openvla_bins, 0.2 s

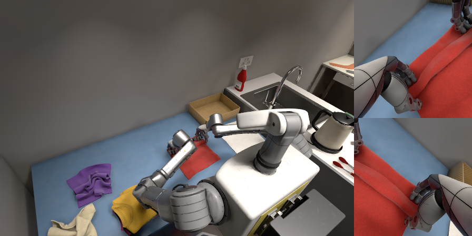R 173 154 1436, 7 85 52, -60 -39 70, 43, tips 14 21 134, 25 81 135, 7 81 135, -12 81 132. L -3 232 1333, 5 86 51, 44 44 -78, 43, tips 14 -21 134, 25 -80 135, 6 -81 135, -12 -81 131. Base. Camera 1081, 5 -75 -66

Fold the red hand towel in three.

135 136 119 128 127 127 106 128 128 128 128 128 128 128 128 128 128 128 128 134 135 121 128 129 129 107 128 128 128 128 128 128 128 128 128 128 128 128 128 128 128
